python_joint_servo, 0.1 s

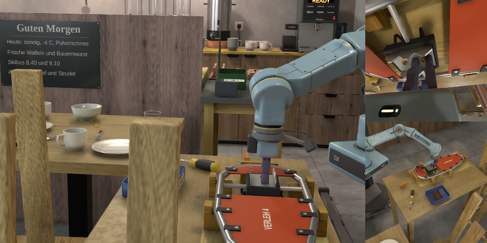R joints -52 63 -42 60 15 82 12, 614 375 75, 1 0 -100, 37 93 1, 14. Torso joints 485. Base. Camera 1077 1417 445, -25 -95 -21, -97 25 2
arm.servo_j([-0.902, 1.092, -0.731, 1.049, 0.270, 1.431, 0.206])
arm.gripper.move(0.014)
torso.move(0.485)
base.move(0.000, 0.000, 0.000)

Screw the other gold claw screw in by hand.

arm.servo_j([-0.869, 1.060, -0.630, 1.061, 0.185, 1.396, -0.215])
